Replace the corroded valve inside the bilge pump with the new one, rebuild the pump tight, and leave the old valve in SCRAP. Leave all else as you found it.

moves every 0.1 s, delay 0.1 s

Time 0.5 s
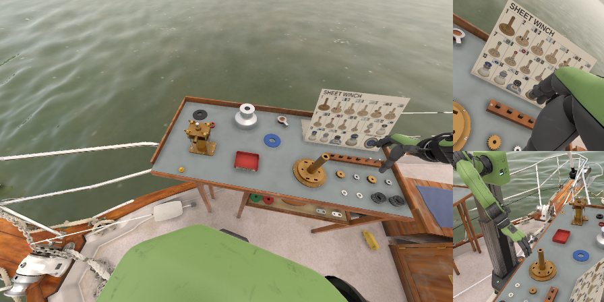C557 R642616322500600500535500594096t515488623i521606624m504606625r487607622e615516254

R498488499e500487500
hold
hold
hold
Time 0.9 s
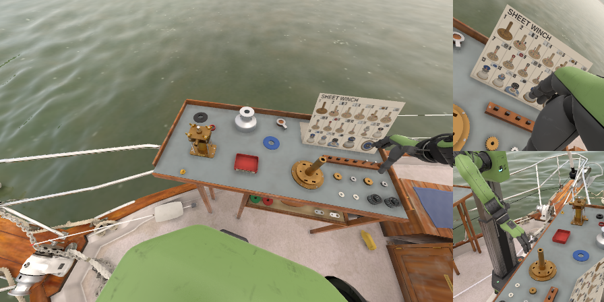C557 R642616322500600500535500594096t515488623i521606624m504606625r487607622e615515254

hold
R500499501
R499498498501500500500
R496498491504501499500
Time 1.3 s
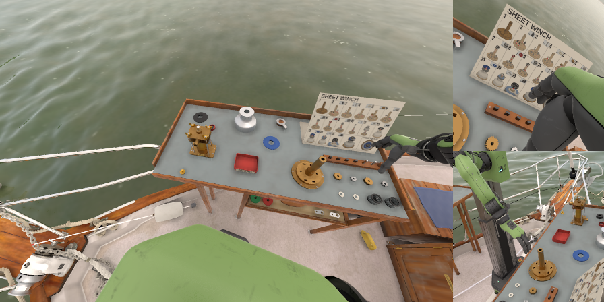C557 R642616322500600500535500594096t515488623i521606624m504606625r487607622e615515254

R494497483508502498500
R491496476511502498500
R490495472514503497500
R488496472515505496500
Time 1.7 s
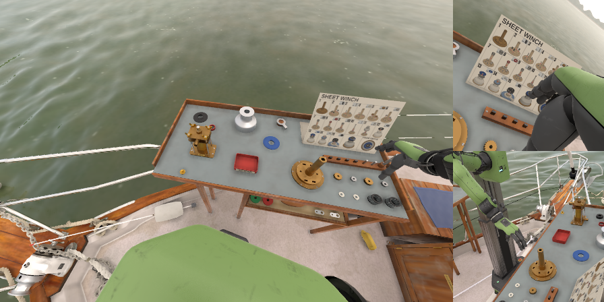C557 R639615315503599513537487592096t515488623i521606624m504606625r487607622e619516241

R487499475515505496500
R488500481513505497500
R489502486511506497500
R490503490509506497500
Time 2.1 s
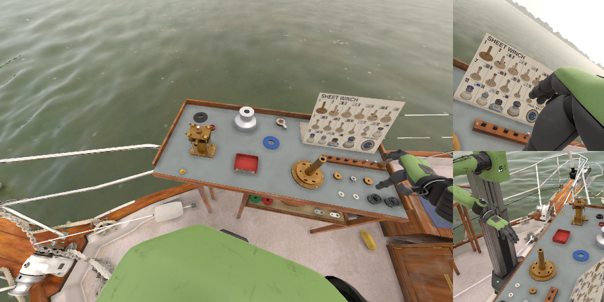C557 R635614307511594533543466584096t515488623i521606624m504606625r487607622e625533212

R491503493507506497500
R492503495506507497500
R492503496505508497500
R491504498504508497500
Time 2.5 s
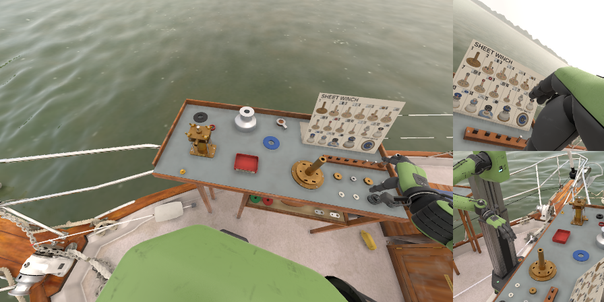C557 R631615304519589541549455575096t515488623i521606624m504606625r487607622e622556197

R490504499503508498500
R489505501501509498500
R489505503499511499500
R488505506496512500500
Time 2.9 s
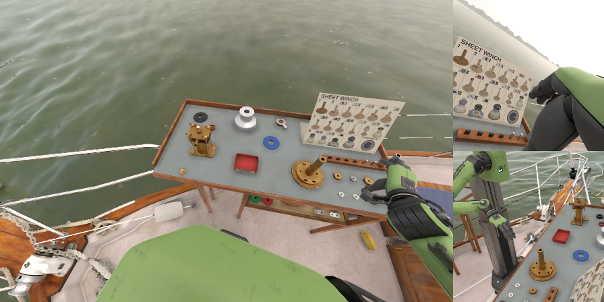C557 R627617303527587541557451566096t515488623i521606624m504606625r487607622e613582193

R487505509493512502500
R486505511490511505500
R488504510488509507500
R489503510487507508500
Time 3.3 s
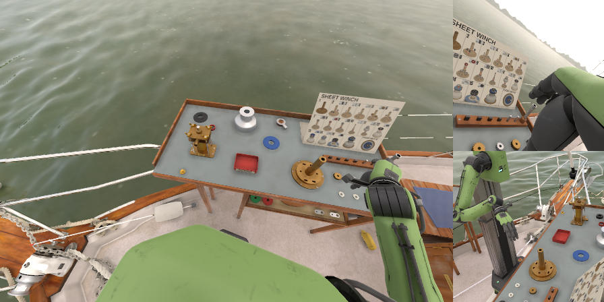C557 R623618306529591528568460561096t515488623i521606624m504606625r487607622e596610207

R491503508487506509500
R493502507488504509500
R494501506490503507500
R495500504492502506500
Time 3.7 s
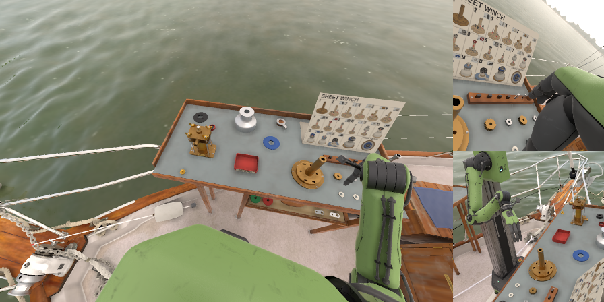C557 R618620309517598507578482560096t515488623i521606624m504606625r487607622e588618227

R497500502495501504500
R499500501
hold
hold
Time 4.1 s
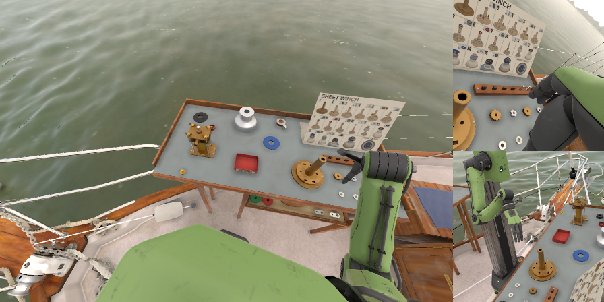C557 R617620310512599501579490560096t515488623i521606624m504606625r487607622e586618235

B498500502
B492500510
B483500522
R498499498 B472499536
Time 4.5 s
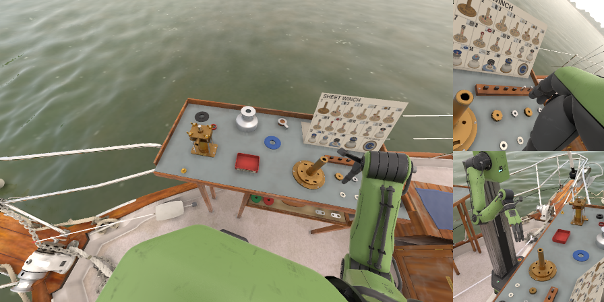C557 R617620310512599501579490560096t515488623i521606624m504606625r487607622e586618234

B462498548
R497498498 B454498558
B447497564
B442496572
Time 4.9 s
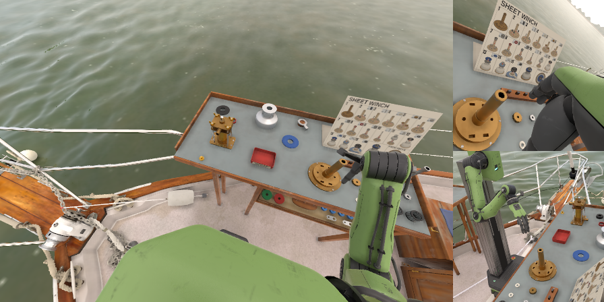C557 R616620310512599501579490560096t515488623i521606624m504606625r487607622e586618235

B439496576
B439496576
B439496575
B441496574
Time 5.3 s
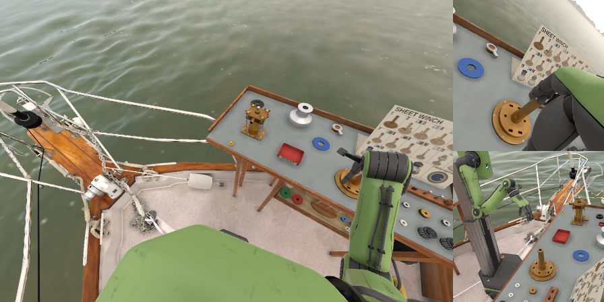C557 R617620310512599501579490560096t515488623i521606624m504606625r487607622e588618236

B446496567
B452497559
B460498549
B469498538
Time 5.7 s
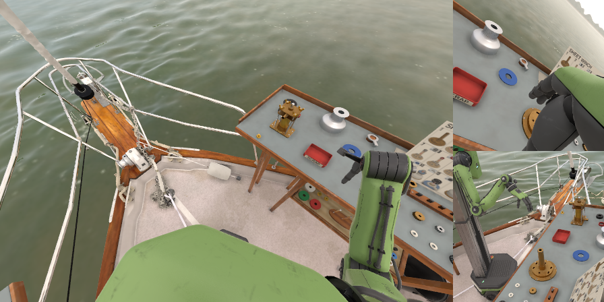C557 R617620310512599501579490560096t515488623i521606624m504606625r487607622e588618236

B478499527
R501501502 B489499512
R501501501 B500499505
B509499507
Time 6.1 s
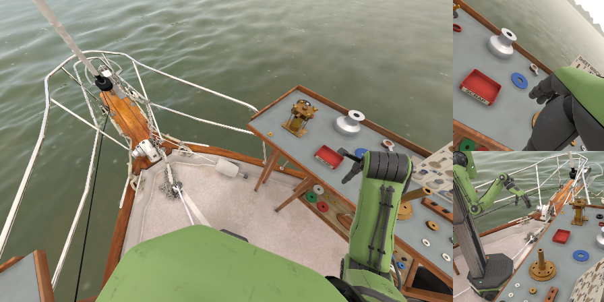C557 R617620310513599501579489560096t515488623i521606624m504606625r487607622e587618236

B516499515
B524500525
B532500533
B539501539
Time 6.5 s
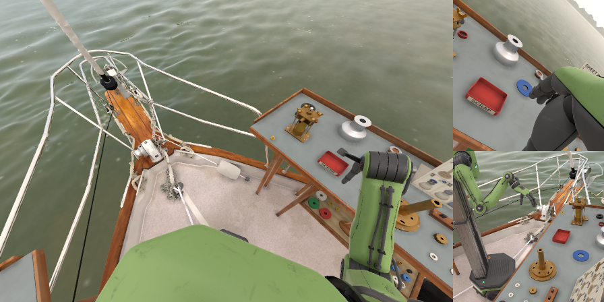C557 R617620310512599501579489560096t515488623i521606624m504606625r487607622e586618233

R500501503 B545501544
B551502549
B557503554
B562503559
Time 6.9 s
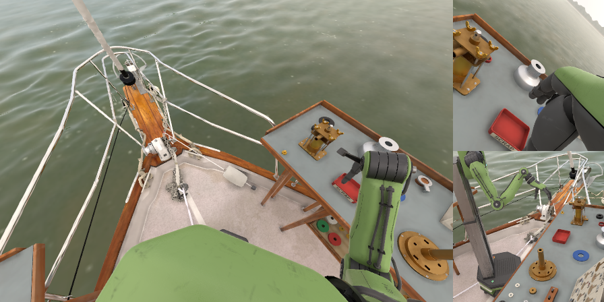C557 R616620310512599501579490560096t515488623i521606624m504606625r487607622e585618231

R499500503 B566504561
B569504563
B570505565
B572505565
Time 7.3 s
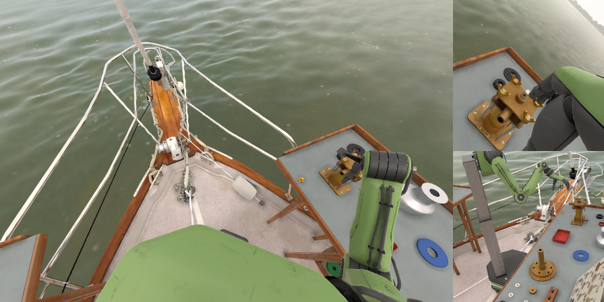C557 R616620310512599501579490560096t515488623i521606624m504606625r487607622e586618235

B572505565
B572505562
B570505561
B568505559
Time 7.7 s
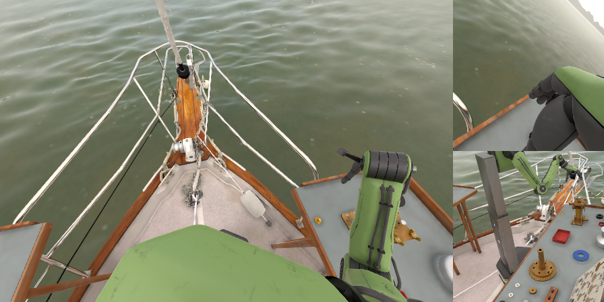C557 R616620310512599501579490560096t515488623i521606624m504606625r487607622e585618229

B565504555
B560504550
B556504547
B550503543
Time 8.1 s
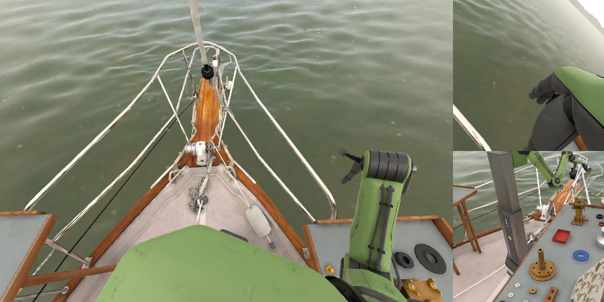C557 R616620310512599501579490560096t515488623i521606624m504606625r487607622e585618230

B543503535
R499499498 B537502530
B530502523
B522501516
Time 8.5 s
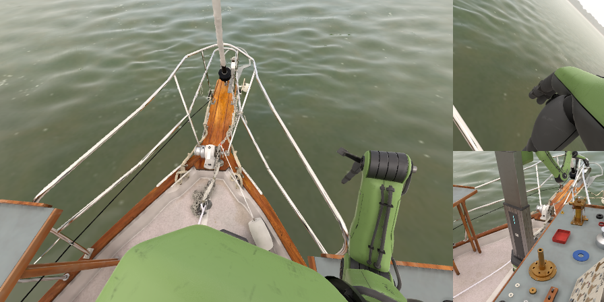C557 R616620310512599501579490560096t515488623i521606624m504606625r487607622e585618232

R500499497 B513501510
B505501504
R499499497 B501501498
B500501490
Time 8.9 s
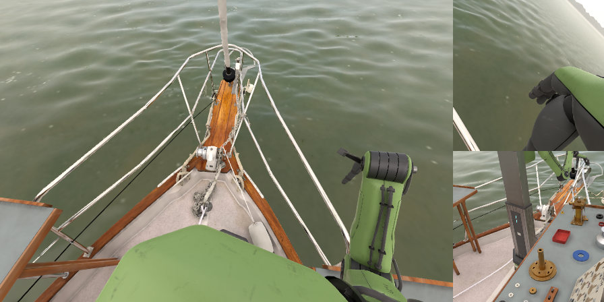C557 R617620310512599500579490560096t515488623i521606624m504606625r487607622e586618234

B500501480
B500501469
R501500500 B500501460
B500501451
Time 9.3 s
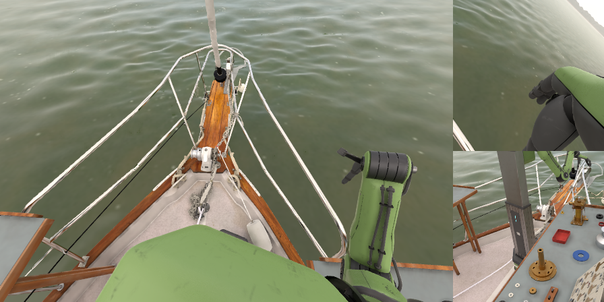C557 R617620310512599501579490560096t515488623i521606624m504606625r487607622e586618236

B500501443
R500500498500500500500 B500501436
B500501431
B500501426
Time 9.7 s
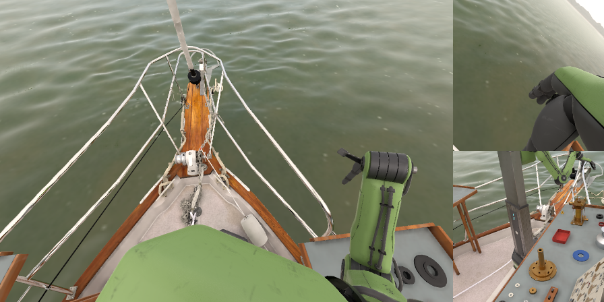C557 R617620310513599500579490560096t515488623i521606624m504606625r487607622e586618237

B501501422
B501501419
B501501417
B501501418
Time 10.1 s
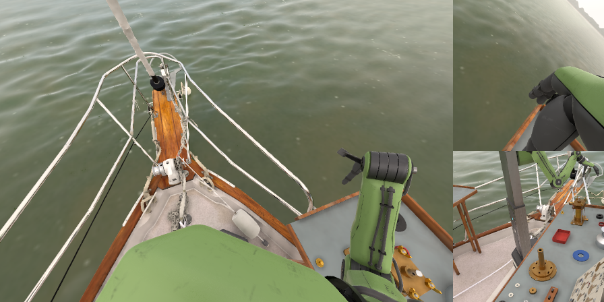C557 R617620310513599500579490560096t515488623i521606624m504606625r487607622e586618237

B501501420
B501501421
B501501424
B501502430
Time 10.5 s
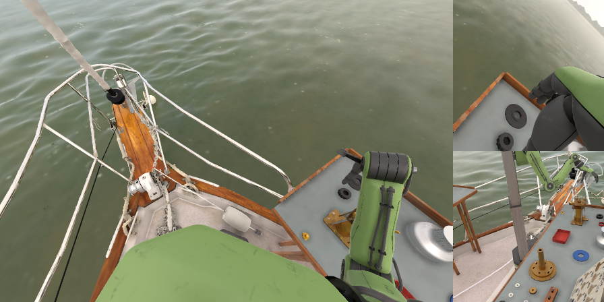C557 R617620310513599501579490560096t515488623i521606624m504606625r487607622e586618235

B501502435
B501502442
B501502450
B501502458
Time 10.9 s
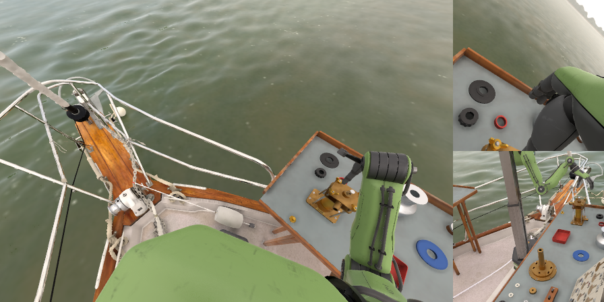C557 R617620310513599501579490560096t515488623i521606624m504606625r487607622e586618236

B501502467
R499500501 B501502476
B501502486
hold
